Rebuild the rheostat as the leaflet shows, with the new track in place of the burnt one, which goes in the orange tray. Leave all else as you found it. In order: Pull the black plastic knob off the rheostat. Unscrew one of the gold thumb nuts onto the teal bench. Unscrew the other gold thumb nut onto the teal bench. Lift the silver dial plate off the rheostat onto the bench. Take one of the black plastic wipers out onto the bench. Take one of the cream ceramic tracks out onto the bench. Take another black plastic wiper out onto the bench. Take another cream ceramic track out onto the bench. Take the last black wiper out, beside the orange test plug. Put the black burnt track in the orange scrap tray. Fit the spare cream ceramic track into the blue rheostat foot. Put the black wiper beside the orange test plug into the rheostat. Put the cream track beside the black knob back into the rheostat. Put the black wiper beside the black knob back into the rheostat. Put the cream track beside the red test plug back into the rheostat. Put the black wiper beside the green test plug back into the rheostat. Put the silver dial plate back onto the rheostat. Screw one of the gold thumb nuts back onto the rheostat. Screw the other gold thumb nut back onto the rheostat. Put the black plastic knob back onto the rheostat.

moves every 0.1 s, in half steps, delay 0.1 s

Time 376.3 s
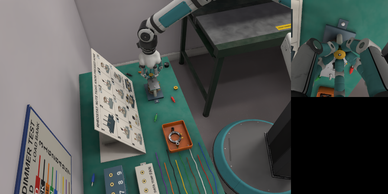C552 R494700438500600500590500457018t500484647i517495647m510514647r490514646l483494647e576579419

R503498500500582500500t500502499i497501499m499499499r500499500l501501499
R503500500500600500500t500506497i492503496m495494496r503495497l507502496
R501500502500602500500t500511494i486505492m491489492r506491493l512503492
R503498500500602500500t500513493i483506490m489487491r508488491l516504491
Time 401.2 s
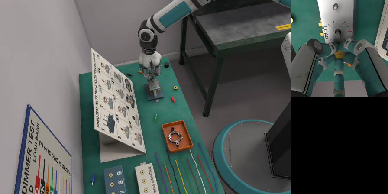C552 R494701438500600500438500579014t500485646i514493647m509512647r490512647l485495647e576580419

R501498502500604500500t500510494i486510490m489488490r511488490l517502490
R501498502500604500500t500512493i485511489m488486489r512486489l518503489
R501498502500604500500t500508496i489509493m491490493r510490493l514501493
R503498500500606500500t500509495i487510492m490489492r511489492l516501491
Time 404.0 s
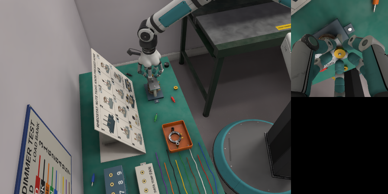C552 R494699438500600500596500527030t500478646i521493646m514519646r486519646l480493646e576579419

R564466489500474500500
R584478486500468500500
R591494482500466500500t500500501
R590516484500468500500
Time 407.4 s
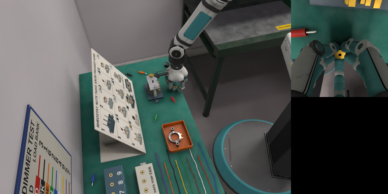C552 R524719432500600500562500578016t500486647i515495647m510513647r490513646l485495647e580572419

R503484500r509488492
R501466502500496500500i486505492l515505491
R500440500500490500500m491487491
R496420498500482500500
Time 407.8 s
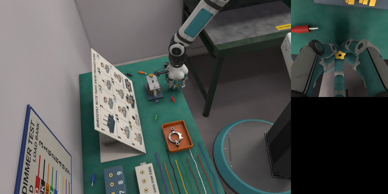C552 R524712432500600500559500580015t500487646i514495646m509513646r490513646l485496647e583567418

R481414492500474500500
R462418485500468500500
R439438472500466500500
R424462464500466500500
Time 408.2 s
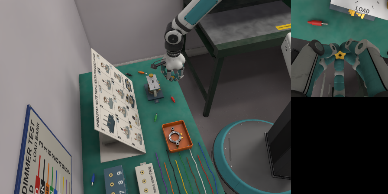C552 R516696428500600500540500592015t500487646i514495646m510513646r490513646l485496647e587561414

R423482465499466498500i487505492m490487491r510489491l515504491
R431494469499466498500
R445498477498466501500
R463498483500460503500
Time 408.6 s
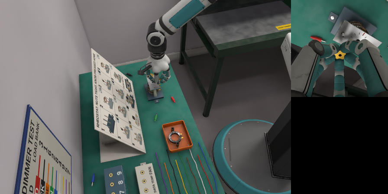C552 R501694422501600500518500598015t500487646i514495646m510513646r490513646l486495646e582567411

R481498492500436503500
R496498498498412501500
R503498500500400500500
R503498503500398500500
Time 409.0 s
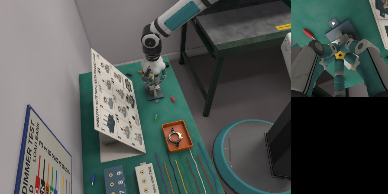C552 R498694420500600500465500594015t500487646i514495646m510513646r490513646l486495646e579570410

R501498502500398500500
R503498503500396500500
R503498500500396500500
R503498500500398500500
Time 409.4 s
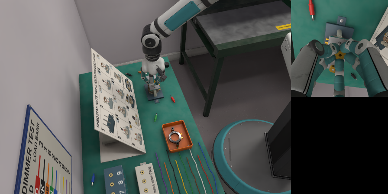C552 R498694420500600500409500541015t500487646i514495646m510513646r490513646l486495646e579570410

R503498500500398500500
R503498503500396500500
R503498503500396500500t500509495i487506492r510489492
R501498502500396500500
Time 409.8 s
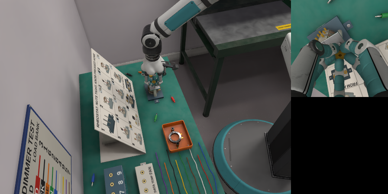C552 R498694420500600500407500465015t500487646i514495646m510513646r490513646l486495646e579570410

R503498500500396500500
R503498500500398500500
R501496502500398500500
R501496502500396500500
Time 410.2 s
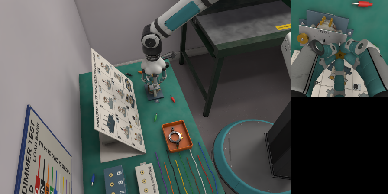C552 R498694420500600500459500409015t500487646i515495646m510513646r490513646l486495646e579570410

R504498502500396500500
R504498502500398500500
R501498502500398500500
R501498502500396500500
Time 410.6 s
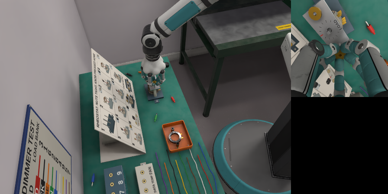C552 R498694420500600500535500406015t500487646i515495646m510513646r490513646l486495646e579570410

R503498500500402500500
R503498500498440501500
R501498502498480501500
R503498503
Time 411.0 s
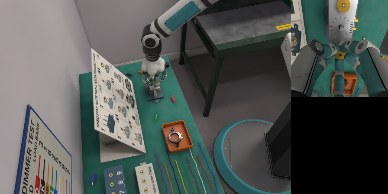C552 R498694420500600500580500440015t500487646i515495646m510513646r490513646l486495646e579570410

hold
hold
R501506502500500500500
R500514503i487506492m489487490r511489492
R500516503
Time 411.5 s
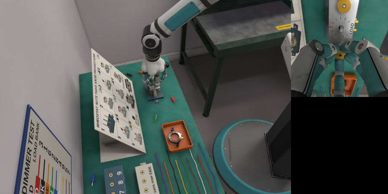C552 R498695420500600500580500440015t500487646i515495646m510513646r490513646l486495646e579571410

R503510503
R504504502
R503504500
R501504502
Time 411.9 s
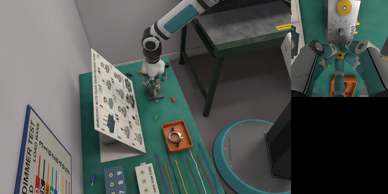C552 R498697420500600500580500440015t500487646i515496646m509513646r490513646l486495646e578572411

R501504502
hold
hold
Rl514505491
hold
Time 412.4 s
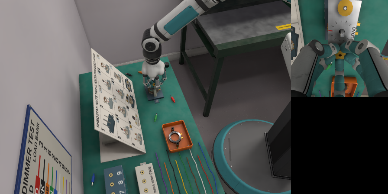C552 R497698420500600500580500440015t500487646i515496646m509513646r490513646l486495646e578573411

hold
R501504502
R501510502
hold
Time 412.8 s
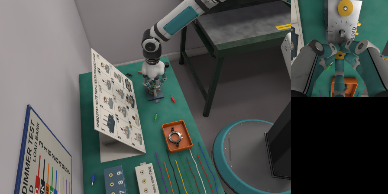C552 R497700420500600500580500440015t500487646i515496646m509513646r490513646l485496646e577574411

R503500500
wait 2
R503498500
R506498501
R506498501500502500500
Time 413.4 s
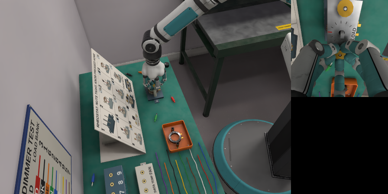C552 R497700420500600500580500440015t500486646i515496646m509513646r490513646l485496646e577574411

R504498499500510500500m490486489l514504492
R504498499500544500500
R504498499500582500500
R503498500500602500500
